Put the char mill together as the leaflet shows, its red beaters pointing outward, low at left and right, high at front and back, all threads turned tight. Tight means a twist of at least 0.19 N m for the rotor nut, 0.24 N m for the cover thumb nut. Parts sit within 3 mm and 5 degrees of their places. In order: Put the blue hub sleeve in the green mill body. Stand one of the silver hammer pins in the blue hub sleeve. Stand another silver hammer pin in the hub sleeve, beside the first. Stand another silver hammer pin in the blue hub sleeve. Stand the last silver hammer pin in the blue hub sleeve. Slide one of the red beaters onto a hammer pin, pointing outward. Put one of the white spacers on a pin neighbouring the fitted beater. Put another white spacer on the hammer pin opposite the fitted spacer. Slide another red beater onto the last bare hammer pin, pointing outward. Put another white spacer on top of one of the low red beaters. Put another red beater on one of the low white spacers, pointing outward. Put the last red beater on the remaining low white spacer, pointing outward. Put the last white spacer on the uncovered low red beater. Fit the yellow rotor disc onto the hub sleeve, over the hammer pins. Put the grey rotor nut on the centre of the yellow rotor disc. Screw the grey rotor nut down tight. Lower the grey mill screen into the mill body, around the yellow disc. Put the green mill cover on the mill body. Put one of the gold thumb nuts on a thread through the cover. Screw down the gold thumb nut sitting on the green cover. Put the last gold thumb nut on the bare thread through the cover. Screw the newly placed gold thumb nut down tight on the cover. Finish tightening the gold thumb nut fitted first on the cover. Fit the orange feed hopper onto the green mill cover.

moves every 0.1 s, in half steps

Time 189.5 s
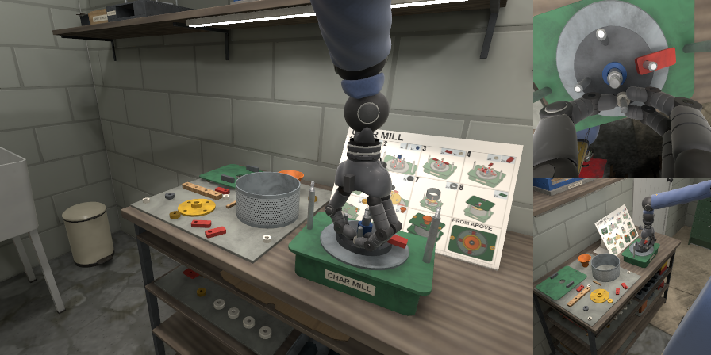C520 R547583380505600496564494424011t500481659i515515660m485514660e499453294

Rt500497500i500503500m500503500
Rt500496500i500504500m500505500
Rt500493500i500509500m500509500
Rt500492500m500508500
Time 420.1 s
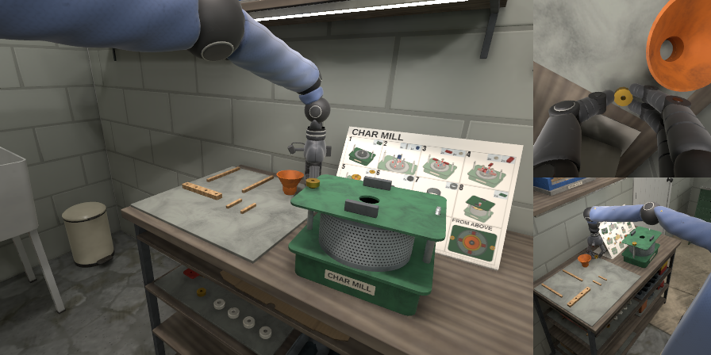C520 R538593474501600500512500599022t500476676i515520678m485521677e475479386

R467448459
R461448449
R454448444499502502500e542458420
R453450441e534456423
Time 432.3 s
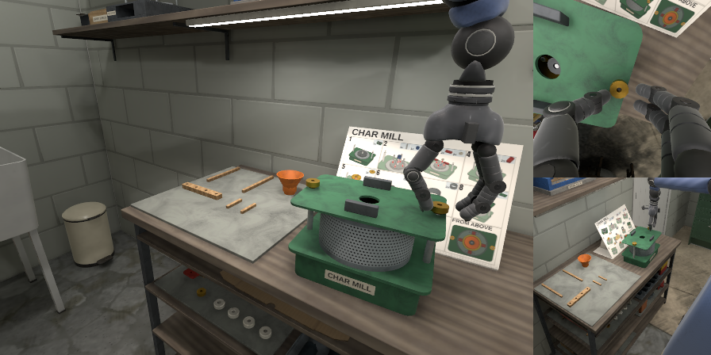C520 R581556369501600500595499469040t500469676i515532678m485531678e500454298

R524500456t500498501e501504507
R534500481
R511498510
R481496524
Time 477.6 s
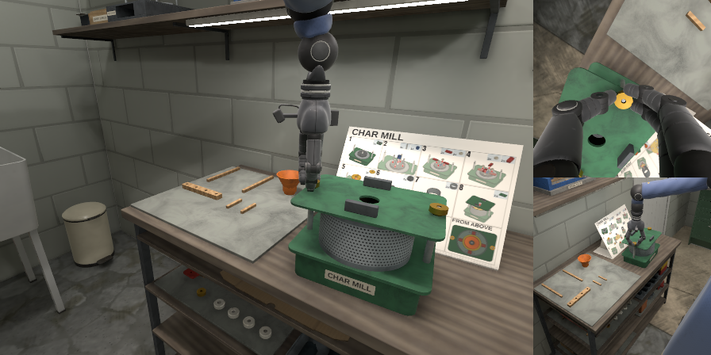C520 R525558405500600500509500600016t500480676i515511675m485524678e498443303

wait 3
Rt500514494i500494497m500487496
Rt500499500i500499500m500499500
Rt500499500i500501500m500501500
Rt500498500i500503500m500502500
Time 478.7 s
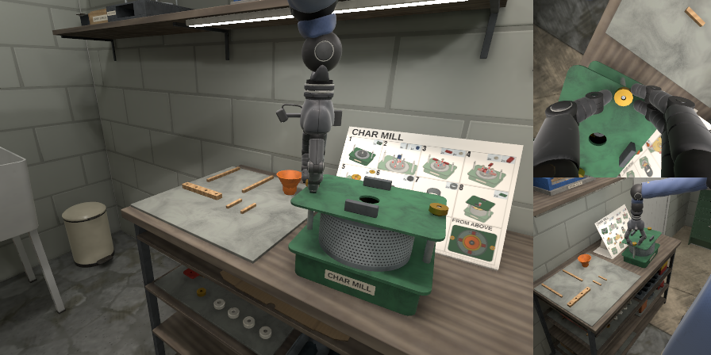C520 R526558405500600500511500599036t500470676i515526677m485532678e498443303

Rt500494500
Ri500502501
Rt500502499i500498500m500498499
Rt500513497i500491498m500491497
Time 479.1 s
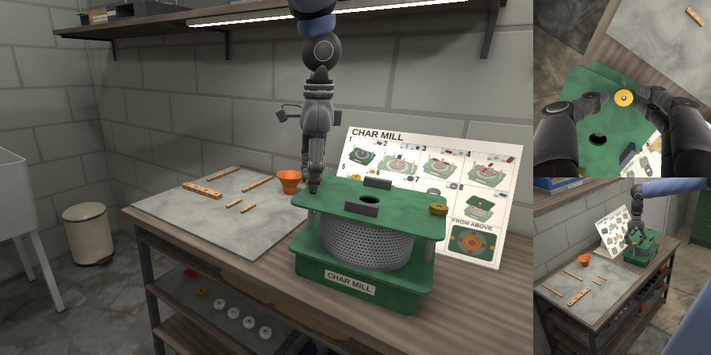C520 R526558405500600500511500599040t500468676i515531678m485530678e498443303

Rt500522494i500484496m500484496
Rt500501500i500498500m500498500
Rt500491503i500506502m500506502
Rt500500501i500501501m500500501
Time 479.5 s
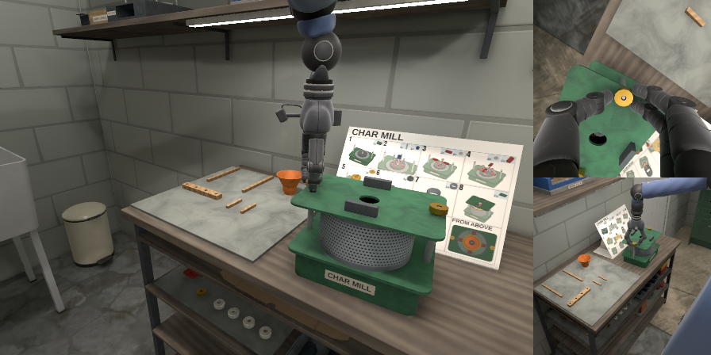C520 R526558405500600500511500599033t500472676i515527677m485527677e498443303

Rt500515496i500490498m500489498
Rt500527490i500480494m500480494
Rt500496502i500498501m500502501
Rt500504499i500499500m500496499
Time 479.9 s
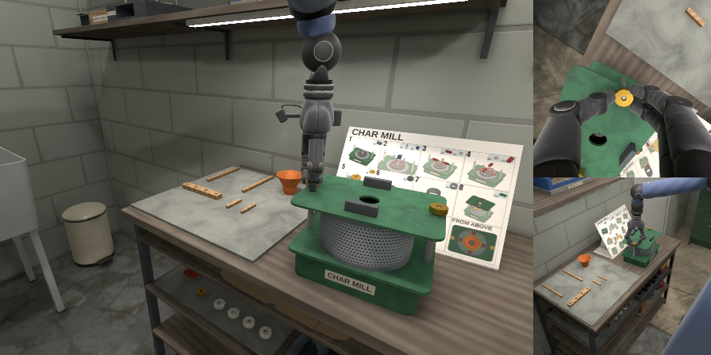C520 R526558405500600500511500599023t500477676i515521677m485523677e498443303

Rt500515494i500490497m500487496
Rt500527488i500482493m500479492
hold
Rt500526488i500482493m500479492
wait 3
R497496501500512500500
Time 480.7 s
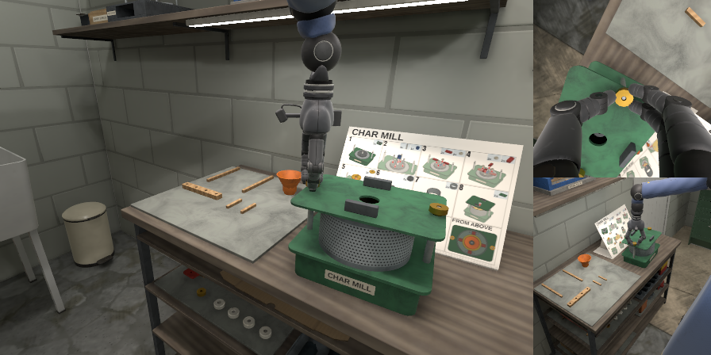C520 R526558405500600500511500599019t500479675i515520676m485521677e498443303

R497496501500534500500e502506505
R497496501500550500500
R497496501500556500500e499496506
R500496500500544500500e496484509
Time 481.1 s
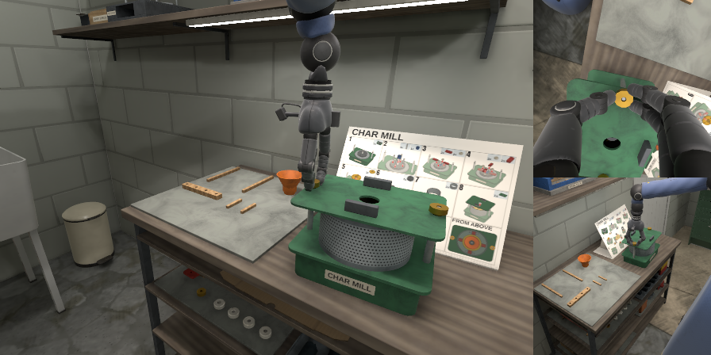C520 R525558405500600500541500591019t500479675i515517676m485523677e498443303

R500496500500522500500t500526488i500486494m500476491
hold
Ri500489496
hold
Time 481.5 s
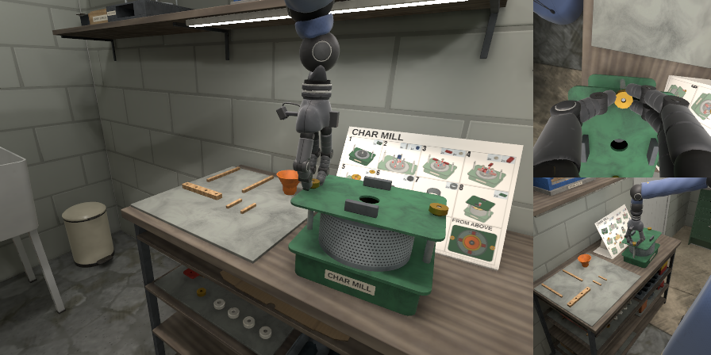C520 R525558405499600500549500587018t500479675i515515676m485523678e497441304

hold
Rt500514495i500494498m500487496
Rt500499500i500500499m500499500
Rt500498500i500501500m500501500
Rt500498500i500502500m500502500
Rt500498500i500503500m500503500
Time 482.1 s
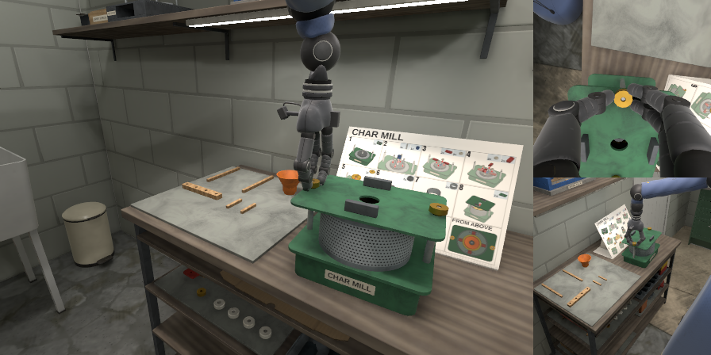C520 R525558405499600500549500587024t500476676i515518677m485525678e497441304

Rt500492500i500511500m500508500
Rt500481500i500523500m500516500
Rt500475501i500532500m500522500
Rt500473501i500530501m500526500
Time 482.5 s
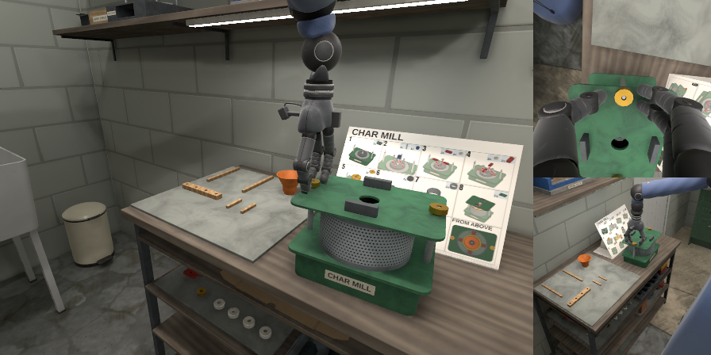C520 R526558405499600500550500587058t500459676i515539677m485540678e497441304

Rt500475501i500526501m500526500
Rt500484500i500515501m500517500
hold
hold
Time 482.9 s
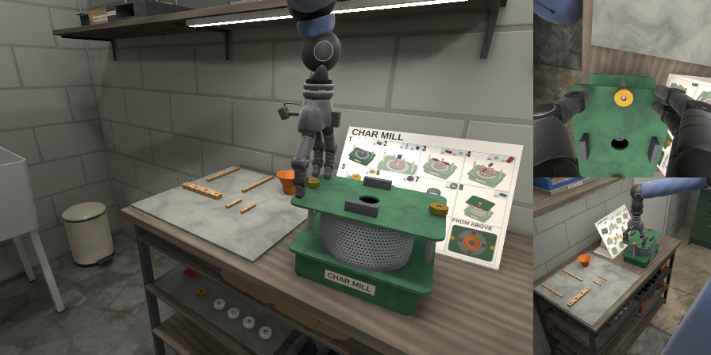C520 R526558405499600500550500587106t500435677i515564678m485564678e497441304

hold
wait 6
R497494501
R496492503
R495488506
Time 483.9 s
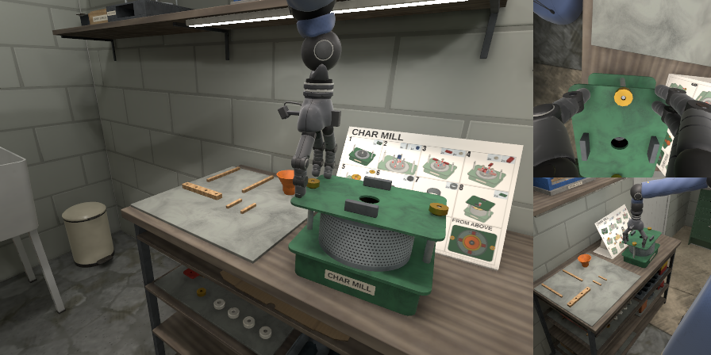C520 R526557405499600500550500587107t500434677i515564678m485564678e497441304

R490482511501496498500
R486480520501492498500
R485482526498490499500
R485486535498488499500
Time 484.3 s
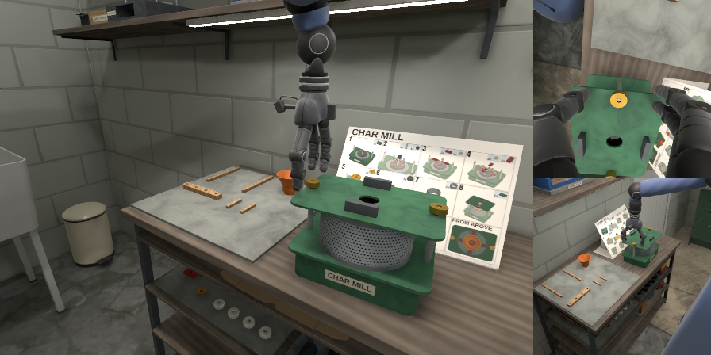C520 R524554409500600500545500589107t500434677i515564678m485564678e497439307

R484490546500486500500e497496546
R485496553500482500500e497496552
R484500559501480498500e496500563
R485510566502478496500e495506564
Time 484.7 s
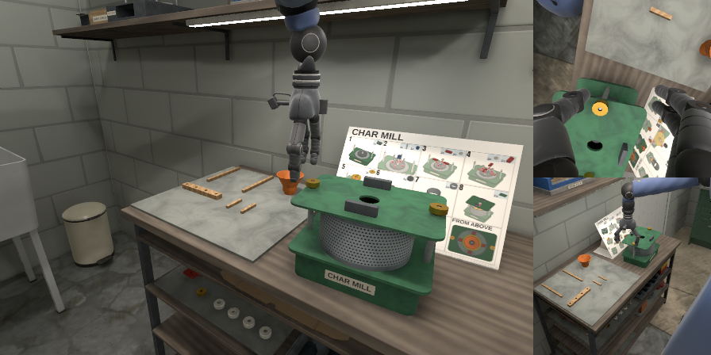C520 R521554420500600500533500594107t500434677i515564678m485564678e496437318

R489520571503476495500
R493526572504476493500
R496530576504476491500
R495532578505474489500
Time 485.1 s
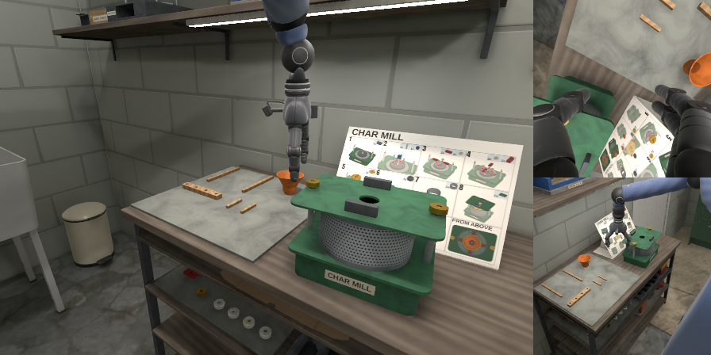C520 R520560436504600502516497599107t500434677i515564678m485564678e494440332

R497530577504474488500e488516570
R498526575504476488500e485514571
R497526572503476490500
R499526569502478492500
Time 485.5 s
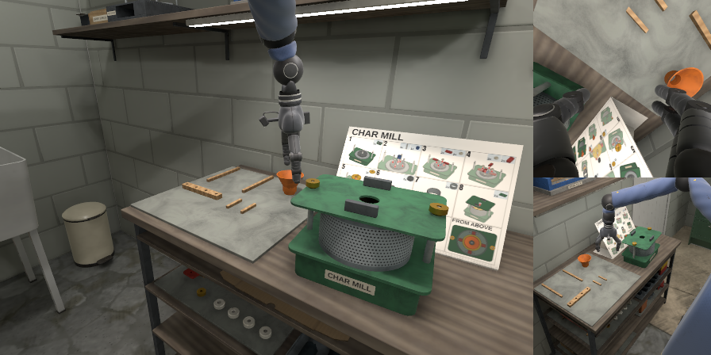C520 R520567453510599505496495600107t500434677i515564678m485564678e491443347

R499522569501478494500
R498520566500478496500
R498520566499480497500
R498518566499480497500e471526577
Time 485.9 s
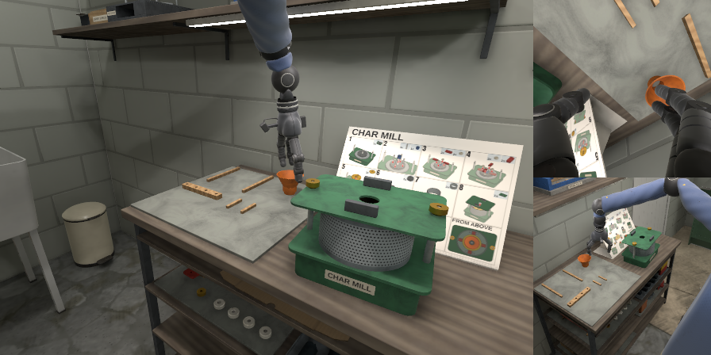C520 R521572468511599506480496598107t500434677i515564678m485564678e486447362

R498518566499478497500e466522577
R499514564497478496500e464530576
R498514562498480495500e471548568
R499514555499482497500e473552558
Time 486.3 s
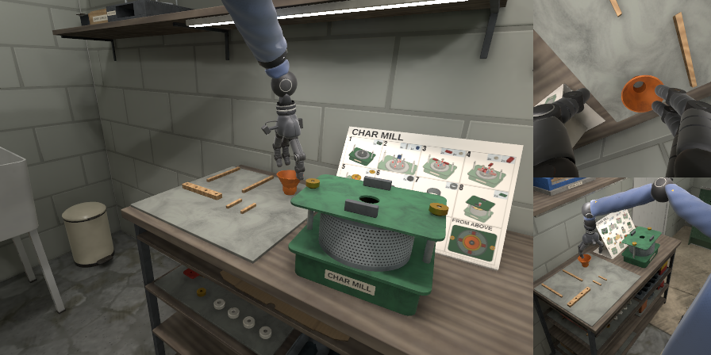C520 R521576482512599506464499593107t500434677i515564678m485564678e479453378

R500512549499484497500
R497510541499486497500
R496506534499490497500
R497504523501494498500
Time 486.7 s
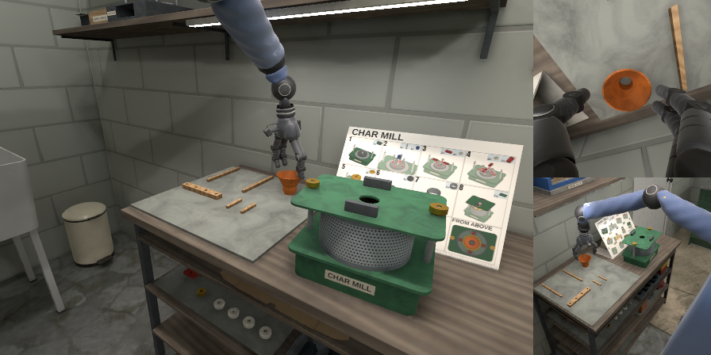C520 R521579491512599506455500589107t500434677i515564678m485564678e473458388

R496502513501496498500
R498502504
hold
hold
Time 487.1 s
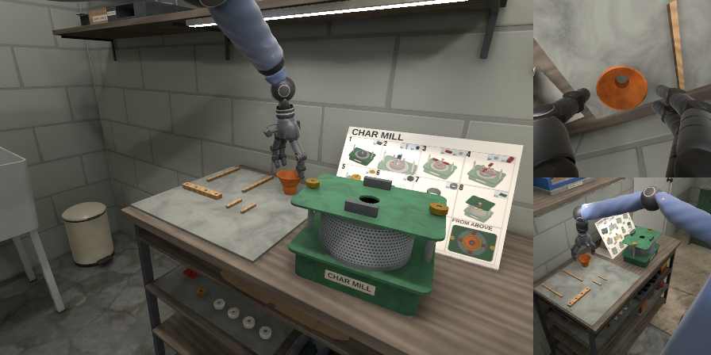C520 R521580493512599507453500588107t500434677i515564678m485564678e472460389

R496496500
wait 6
R496498498
hold
hold
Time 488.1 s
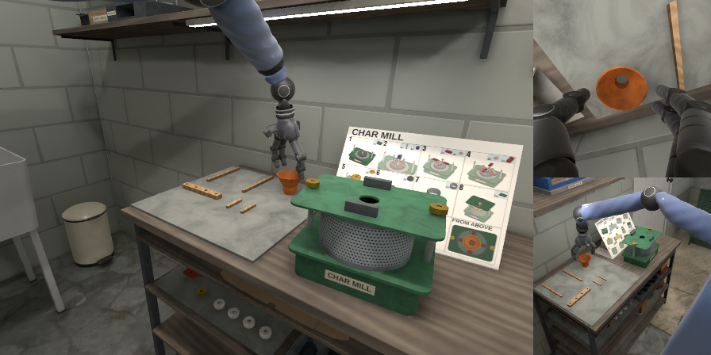C520 R521580493512599507453500588107t500434677i515564678m485564678e472460389

hold
R498510499
R499522497
R499524497
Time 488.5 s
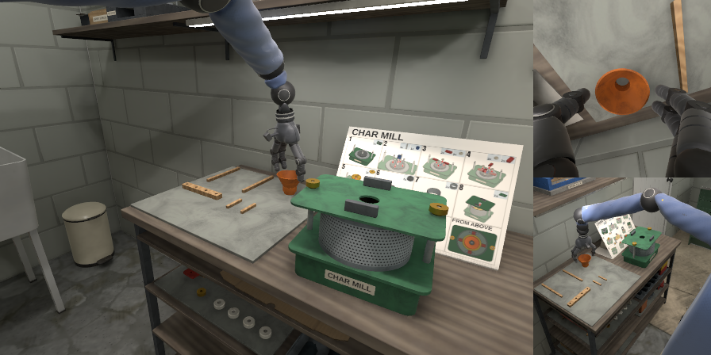C520 R521584493512599507453500588107t500434677i515564678m485564678e472462390

R498516499
R496508498
hold
hold
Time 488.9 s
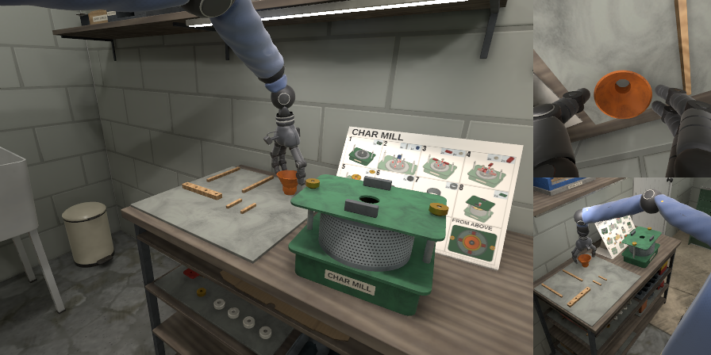C520 R521586493512599507453500588107t500434677i515564678m485564678e472463389

hold
Rt500507500i500496500m500496500
hold
Rt500505500i500496500m500496500
Ri500496500m500496500
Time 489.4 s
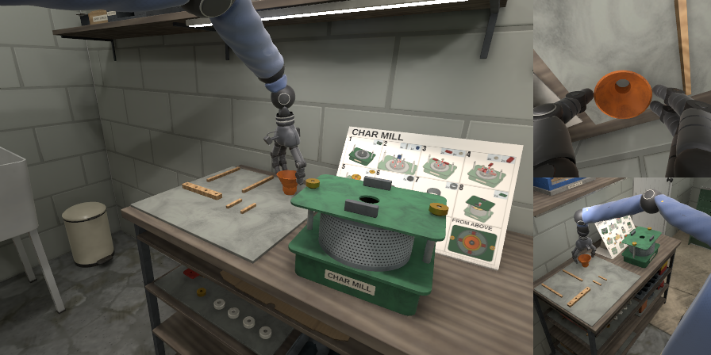C520 R521586493512599507453500588097t500440677i515560678m485560678e472463389

Ri500496500m500496500
Rt500501500i500496500m500495500
Rt500502500i500496500m500495500
Rt500503500i500495500m500495500
Rt500503500m500495500
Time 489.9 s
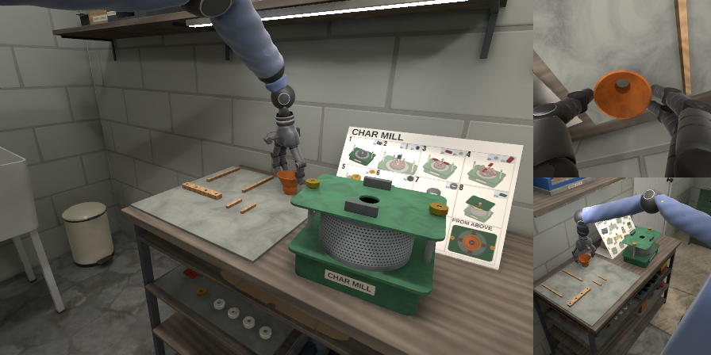C520 R521586493512599507453500588091t500442677i515555678m485555678e472463389

Rt500503500i500495500m500500499
Rt500498500i500495500m500501500
Ri500495500
Rt500502500i500499500m500498500
Rt500507500i500499500m500495500
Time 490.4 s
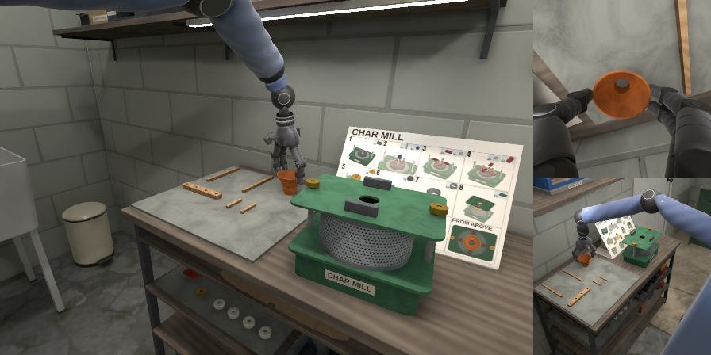C520 R521586493512599507453500588088t500442677i515551678m485554678e472463389

Rt500509500i500498500m500494500
Ri500496500
R496494498m500494500
R496492496i500495500
R496486487
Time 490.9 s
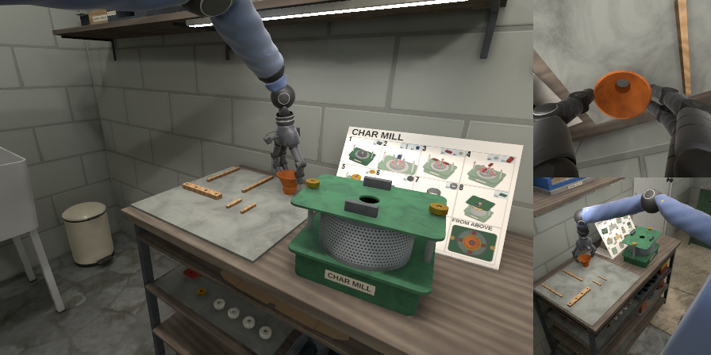C520 R521586492512599507453500588086t500444677i515551678m485553678e472463389

R492480476
R492474462500498500500
R489470454
R488466447
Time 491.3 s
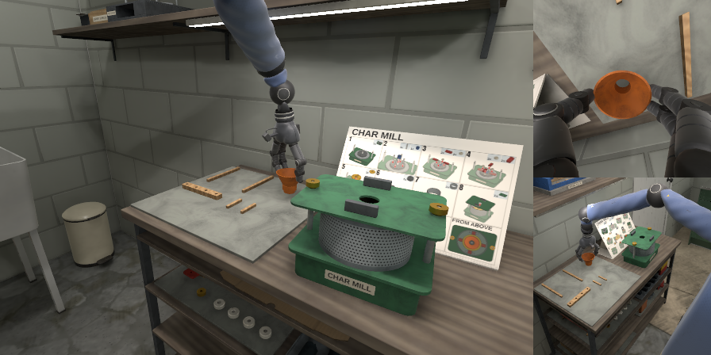C520 R520581485513599507452500588086t500444677i515551678m485553678e478457380

R487464445e524468452
R488462443e521466453
R488460443
R489460441
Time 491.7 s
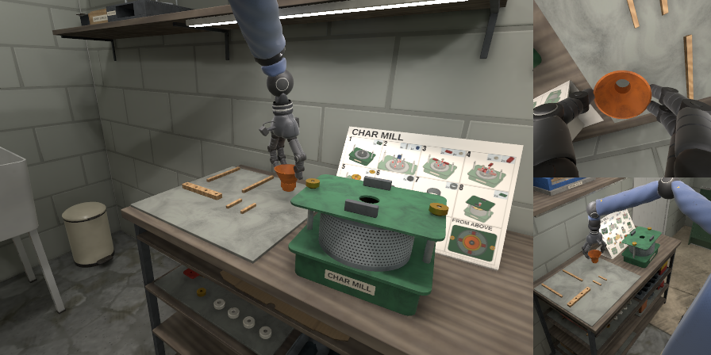C520 R518574473513599507452500588086t500444677i515551678m485553678e484448366

R487460440
R487460440
R487456440
R486452437e512468444
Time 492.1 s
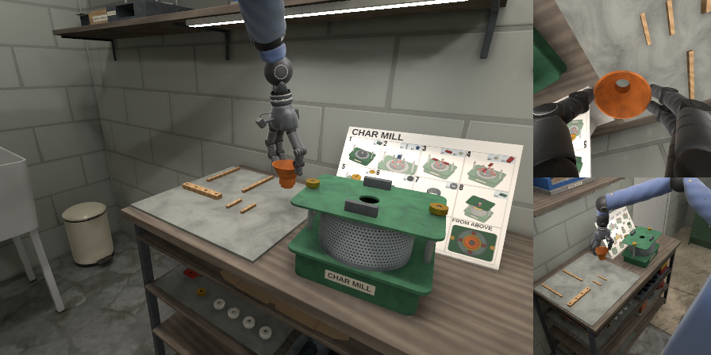C520 R516565459513599507452500588086t500444677i515551678m485553678e489441352

R489448437e509464442
R491442433
R494436428
R500428424499498502500
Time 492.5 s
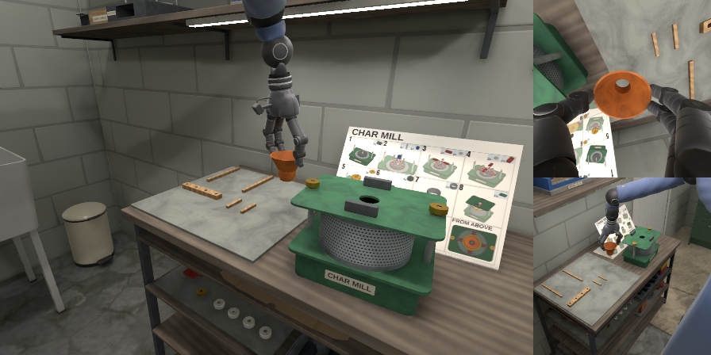C520 R515553444513599507452500588086t500444677i515551678m485553678e491432335

R507424423e502462425
R519426422497500501500e497462429
R529434425e498472432
R540446424e500484433
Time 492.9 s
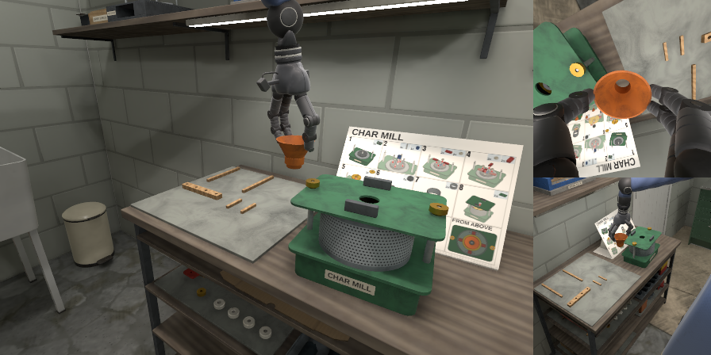C520 R519539427513599508451500587086t500444677i515551678m485553678e491423317

R553456426e500490437
R561464427e500496442
R565472427498498499500e501500449
R564486429e502506452
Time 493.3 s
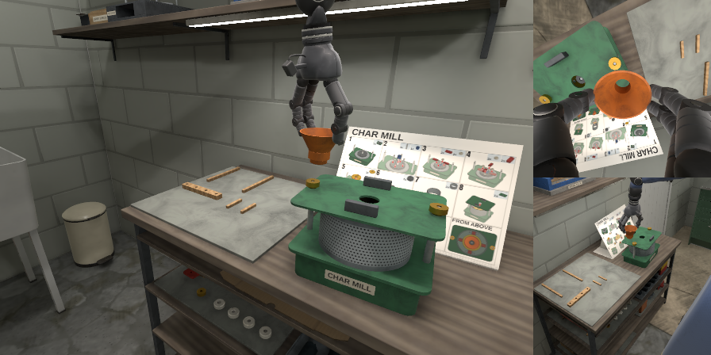C520 R532531411512599507451500587086t500444677i515551678m485553678e491421303

R563498433e505516458
R557512435e506520465
R551520443e507522472
R541520453e507522477
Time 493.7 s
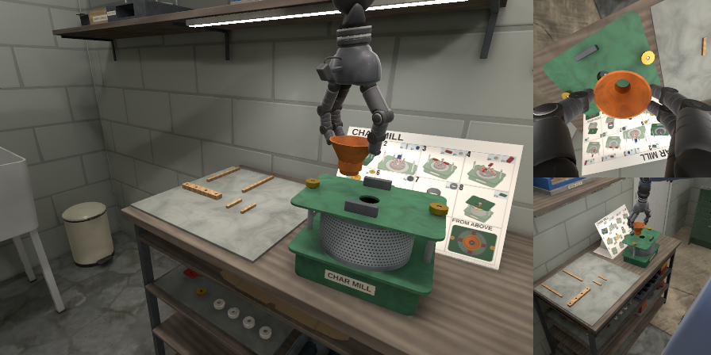C520 R546534397512599507450500587086t500444677i515551678m485553678e491424294

R532520462e507520486
R523520471
R517522479
R511520487
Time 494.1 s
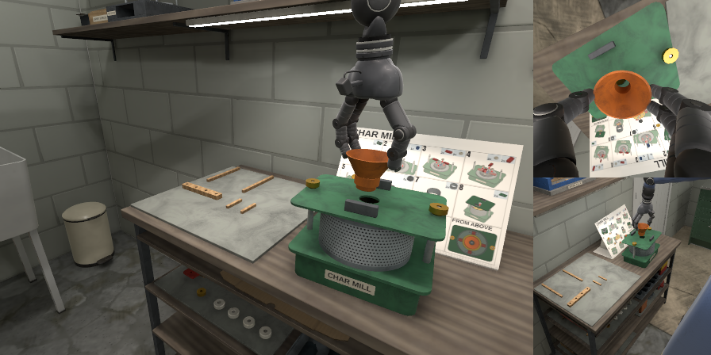C520 R552539391512599507450500587086t500444677i515551678m485553678e493428290

R506514492e508524497
R501506494e508524497
hold
hold
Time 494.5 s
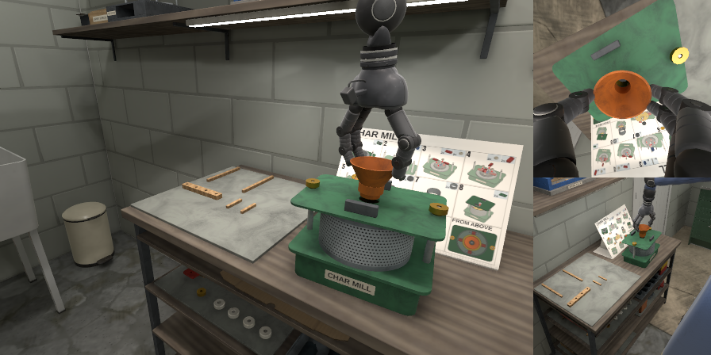C520 R553542389512599507451500587086t500444677i515551678m485553678e493431289

hold
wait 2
R497496501
hold
hold
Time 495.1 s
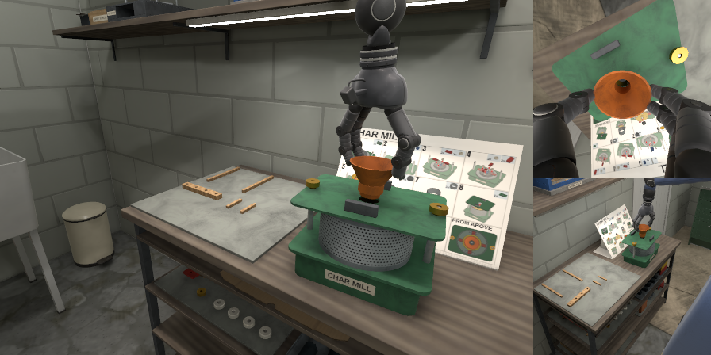C520 R553542389512599507451500587086t500444677i515551678m485553678e493431289

hold
hold
R496494503
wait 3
R496500498
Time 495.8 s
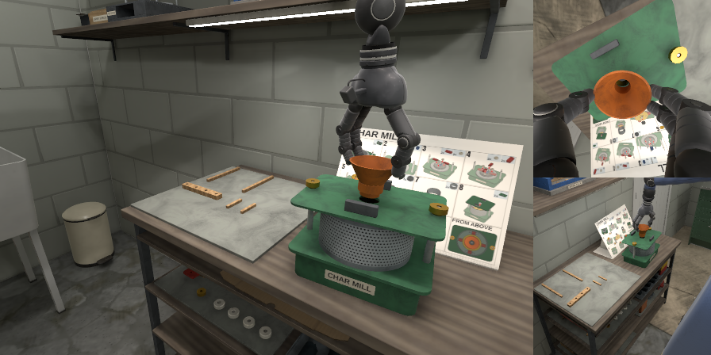C520 R553542390512599507451500587086t500444677i515551678m485553678e493430289

R495504497498500499500
R496504498
R497500501
R497500501
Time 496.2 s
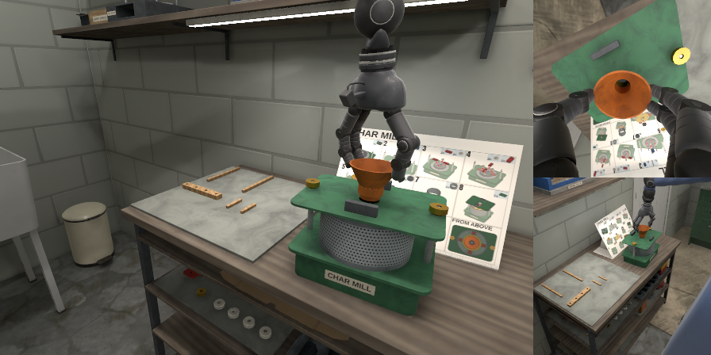C520 R553543390512599506451501587086t500444677i515551678m485553678e494431290

R496502500
R496504500
R496506500
R497508501
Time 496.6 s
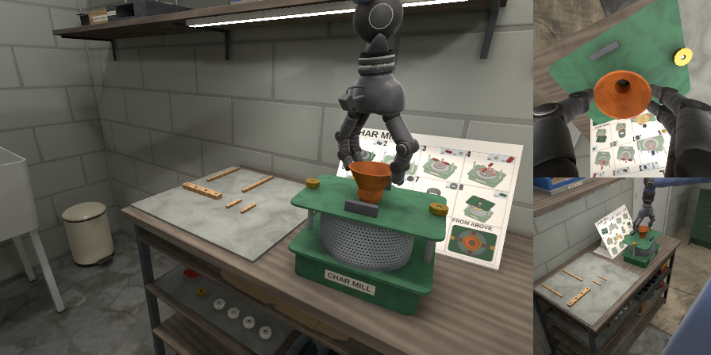C520 R553545389512599506451501587086t500444677i515551678m485553678e494432290

R497508501
R497504501
R496502498
hold
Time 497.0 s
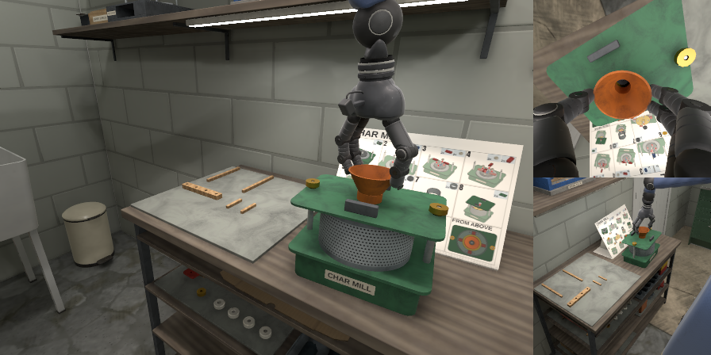C520 R553547389512599506451501587086t500444677i515551678m485553678e494433290

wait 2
Rt500505500i500497500m500496500
Rt500502500i500499500m500499500
Rt500499500i500501500m500501500
Rt500498500i500502500m500502500
Rt500496500i500504500m500503500
Rt500496500i500505500m500504500
